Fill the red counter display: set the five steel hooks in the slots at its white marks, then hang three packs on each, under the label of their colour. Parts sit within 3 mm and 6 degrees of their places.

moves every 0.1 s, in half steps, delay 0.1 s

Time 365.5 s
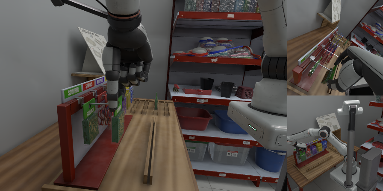C514 R484532353493600500509500600042t521523677i521609678m509564589r486560580l469559572e578443367

R463502506
R456502507
R457504506
R467506505500500503500
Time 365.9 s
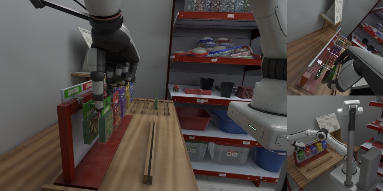C514 R475533353494600500509500600042t521523677i521609678m509564589r486560580l469559572e571451366

R477506504
R489504502
R497502503
hold
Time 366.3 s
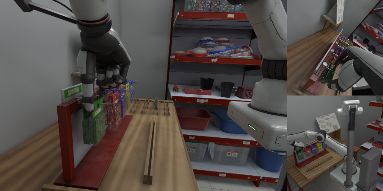C514 R471535354493600501509500600042t521523677i521609678m509564589r486560580l469559572e569454366

hold
hold
hold
hold
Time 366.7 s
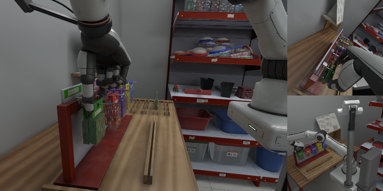C514 R471535354493600501509500600042t521523677i521609678m509564589r486560580l469559572e569454366

hold
R504498502
hold
hold
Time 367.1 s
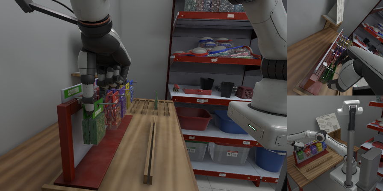C514 R472535354493600501509500600042t521523677i521609678m509564589r486560580l469559572e569453366

hold
hold
Rt500506499i500494499
Rt501500500i500499500
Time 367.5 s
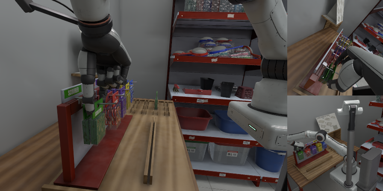C514 R472535354493600501509500600043t521523677i521609678m509564589r486560580l469559572e569453366

Rt500499500i500501500
Rt500498500i500502500
Ri500502500
Rt500497500i500503500
Rt500497500i500503500
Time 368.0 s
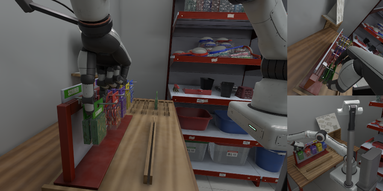C514 R472535354493600501509500600046t521520677i521612678m509564589r486560580l469559572e569453366

Rm500498506r500500504l501498503
Rt500499500m500499508r500498505l501496505
Rm500499508r500498511l500499506
R501494501t500501500m500500509l500499504
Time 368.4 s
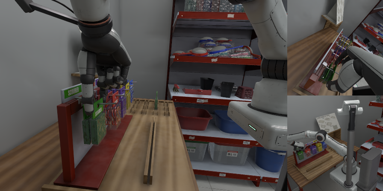C514 R472535354493600501509500600049t521518677i521614678m509563596r486558584l469556576e569453366

R501486501m500499508
R505474506r500500503l501500502
R508462512m500500503r500500503l501500502
R518458529l501500502
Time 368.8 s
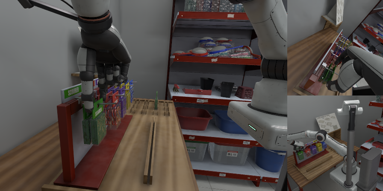C514 R472531354493600501509500600048t521519677i521614678m509562604r486557592l469556580e570451367

R530460554l500500502
R542466580l500500503
R550476598
R551488608
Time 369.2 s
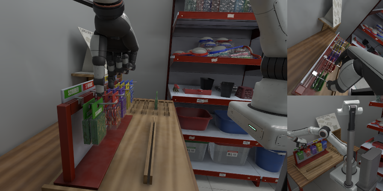C514 R479524368492600500509501600048t521519677i521614678m509562605r486558594l469556583e580438376

R549494612l501499501
R548498613
R548502613
R547506616
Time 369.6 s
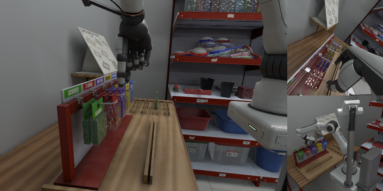C514 R489523392492600500509501600048t521519677i521614678m509562605r486557594l470555585e592428387

R545508616
R543512617
R543514617
R542514616501502499500
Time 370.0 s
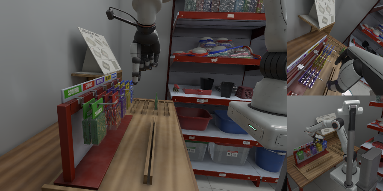C514 R499526418492600499509501600048t521519677i521614678m509562605r486557594l470555585e601423396

R540514617
R538516614
R539520615
R538522617
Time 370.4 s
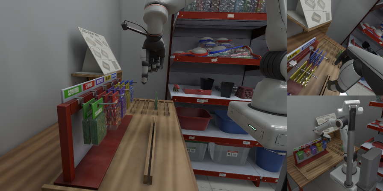C514 R508531446493600499509502600048t521519677i521614678m509562605r486557594l470555585e606421402

R538522617
R538522617503500500500
R535524614
R535526614
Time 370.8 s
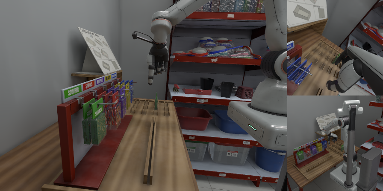C514 R515535468493600499509502600048t521519677i521614678m509562605r486557594l470555585e607421408

R534528612
R534530612
R534534612
R528536604
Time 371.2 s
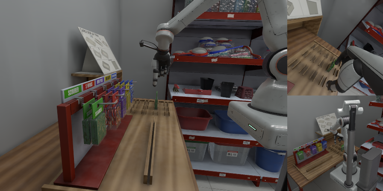C514 R522542493493600499509502600048t521519677i521614678m509562605r486557594l470555585e603424417

R525538588
R518534565
R511528536
R505516514
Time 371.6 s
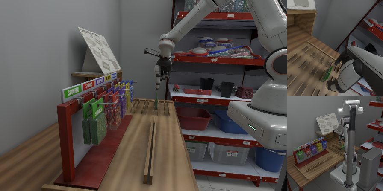C514 R527550510493600499509502600048t521519677i521614678m509562605r486557594l470555585e600428425

R500506503
hold
hold
hold
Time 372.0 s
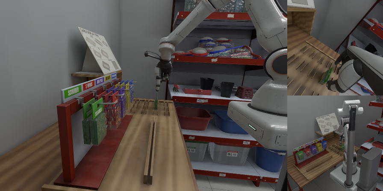C514 R527552511493600500509500600048t521519677i521614678m509562605r486557594l470555585e599428425

hold
hold
R500498497
hold
hold
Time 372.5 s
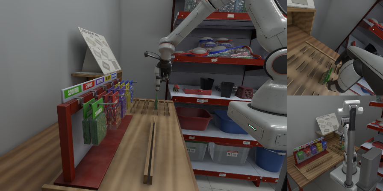C514 R527552511493600501509500600048t521519677i521614678m509562605r486557594l470555585e599428425

hold
R501508499
R501518499
R501530499
R501534499500498500500
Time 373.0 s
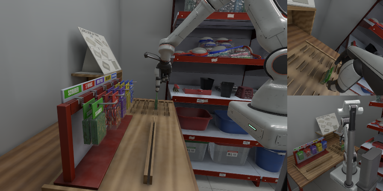C514 R527555511493600501509500600048t521519677i521614678m509562605r486557594l470555585e597430427

R501528499
R501518499
R503508497
hold
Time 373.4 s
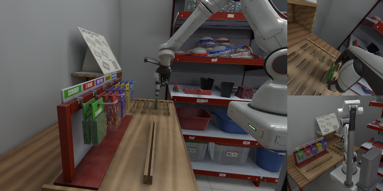C514 R527561511493600500508500600048t521519677i521614678m509562605r486557594l470555585e595431428

hold
Rt500503500i501497500
Rt500505500i501495500
Ri500495500
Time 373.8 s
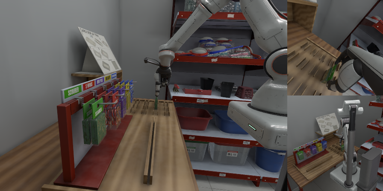C514 R527561511493600500508500600045t522521677i521612678m509562605r486557594l470555585e595431428

Rt500505500i500495500
Rt500502500i500498500
Rt500506499i501494499m500500497r500500497l500501498
Rt500510499i501491499m500499495r500500496l501500496
Ri501490499r500500496l501501496
Rt501511499i501489499m500500495r500500496l501501496
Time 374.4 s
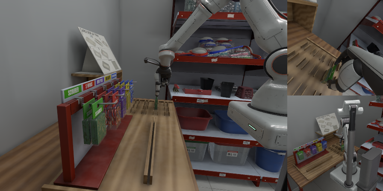C514 R527561511493600500508500600041t521523677i522610678m509562602r486557591l470556582e595431428

Rm500500495r500500496l501501496
Rr500500496
R501490499m500500496r500501496l500501497
R501478499m500500496r500501496l500501497
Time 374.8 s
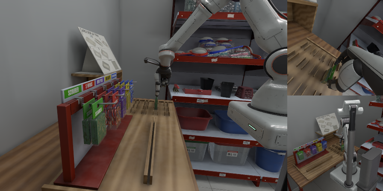C514 R527561511493600500508500600041t521523677i522609678m509561596r486557586l470557577e596431428

R499462493
R497454481m500501496r499501496l500501497
R494454454
R490462429
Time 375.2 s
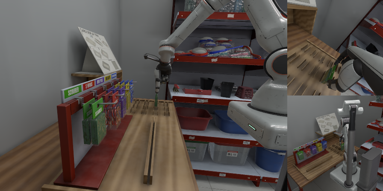C514 R526551506493600501508500600042t521523677i522609678m509562591r486558581l469559573e600427423

R485468406m500502498r500502498l500501499
R483474391
R480478381
R478482380
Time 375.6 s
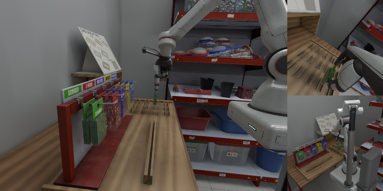C514 R523546486492600501508499600043t521523677i522609678m509564589r486560580l469560572e604423412

R479484384
R481484383
R481484383496500498500
R480486381
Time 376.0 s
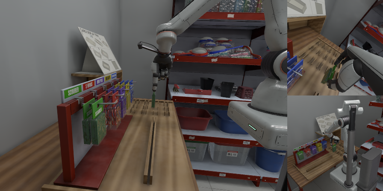C514 R518542460492600502509499600043t521523677i522609678m509564589r486560580l469560572e607421404

R478488383497500500500
R478488383497500500500
R478488383
R477488381
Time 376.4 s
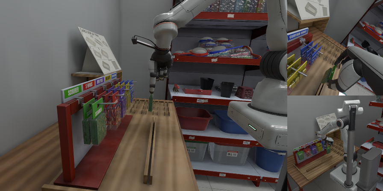C514 R512539431492600502509499600043t521523677i522609678m509564589r486560580l469560572e606421398

R478490383
R478490383
R477488384
R475488383
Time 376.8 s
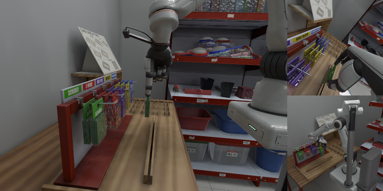C514 R508537408493600502509499600043t521523677i522609678m509564589r486560580l469560572e601423391

R474490381497500500500
R472490382
R474490387
R474490387
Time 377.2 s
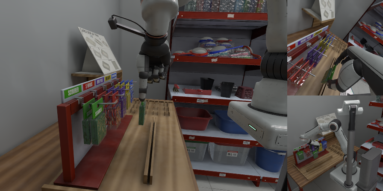C514 R502534382493600502510499600043t521523677i522609678m509564589r486560580l469560572e593428381

R468490386
R465492395497500500500
R462494416
R463496444
